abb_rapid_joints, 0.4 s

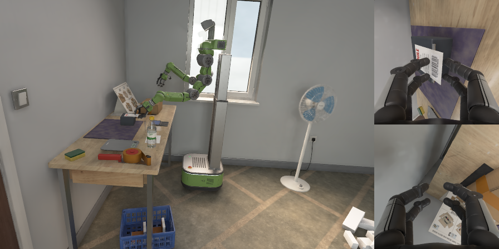R joints 16 -24 73 73 37 -112 -99, 548 -333 241, 48 -14 -87, -39 85 -35, 27, tips 18 -22 146, 18 21 147, -18 22 147, -18 -22 147. L joints 26 -4 34 65 36 -59 -11, 635 395 91, 74 7 -67, -67 -7 -74, 27, tips 19 22 147, 18 -21 147, -18 -22 146, -18 22 147. Torso joints 780. Base. Camera 223 2213 657, -1 -95 -33, -100 -1 6
T_ROB_R: MoveAbsJ [16.3,-24.4,73.4,72.7,36.7,-111.8,-98.8], vmax, fine, tool0;
T_ROB_R: g_MoveTo 27.4;
T_ROB_R: Set_thumb [18.3,-22.0,146.5];
T_ROB_R: Set_index [18.4,21.4,146.5];
T_ROB_R: Set_middle [-18.4,21.8,146.7];
T_ROB_R: Set_ring [-18.4,-21.7,146.7];
T_ROB_L: MoveAbsJ [26.1,-4.4,34.3,65.0,36.0,-59.1,-11.3], vmax, fine, tool0;
T_ROB_L: g_MoveTo 27.1;
T_ROB_L: Set_thumb [18.6,21.7,146.6];
T_ROB_L: Set_index [18.4,-21.4,146.7];
T_ROB_L: Set_middle [-18.4,-21.6,146.4];
T_ROB_L: Set_ring [-18.4,21.6,146.6];
Set_torso [780.2];
Set_base [0.0,0.0,0.0];

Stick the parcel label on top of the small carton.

T_ROB_R: g_MoveTo 27.9;
T_ROB_R: Set_thumb [18.3,-22.3,146.5];
T_ROB_R: Set_index [18.4,21.7,146.6];
T_ROB_R: Set_middle [-18.4,22.1,146.6];
T_ROB_R: Set_ring [-18.4,-21.7,146.6];
T_ROB_L: MoveAbsJ [26.1,-4.5,34.3,65.1,36.0,-59.1,-11.3], vmax, fine, tool0;
T_ROB_L: g_MoveTo 23.6;
T_ROB_L: Set_thumb [18.5,18.8,146.6];
T_ROB_L: Set_index [18.4,-18.4,146.7];
T_ROB_L: Set_middle [-18.4,-19.6,146.4];
T_ROB_L: Set_ring [-18.4,18.6,146.6];
Set_base [0.1,-0.1,0.0];
